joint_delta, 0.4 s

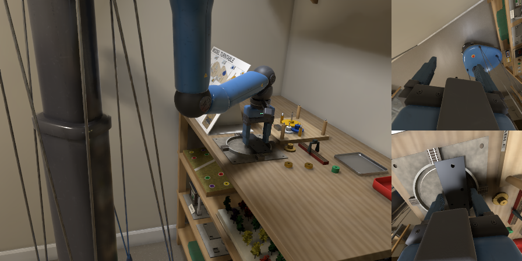R joints 22 -5 104 0 -99 -61, 384 -335 891, 0 0 -100, 64 -77 0, 66. L joints 38 -3 116 0 -114 -38, 338 416 974, 0 0 -100, 0 -100 0, 94. Torso joints 802. Base. Camera -678 -551 1367, 85 36 -39, 40 -92 4

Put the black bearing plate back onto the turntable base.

R500500484500517499460 B500500500
